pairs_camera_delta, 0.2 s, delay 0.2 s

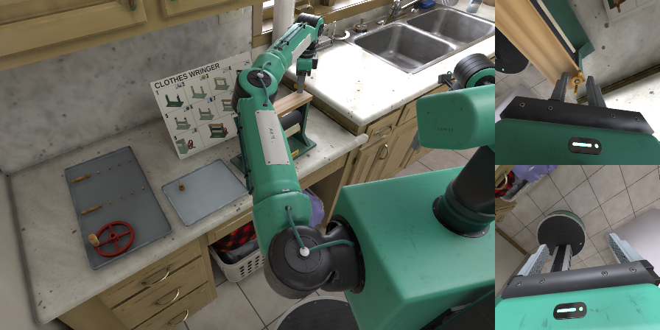R 519 -64 847, 0 68 73, 98 -15 13, 110. L 188 -281 1096, 0 69 73, 10 -72 68, 33. Base. Camera 856, 0 -68 -73

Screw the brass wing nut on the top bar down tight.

R: position x=+0 y=+0 z=+0 rotation rx=+0.1 ry=+0.0 rz=+0.0 | L: position x=+14 y=+11 z=-10 grip=+23 | base forward=+0 left=+0 turn_left=+0.0
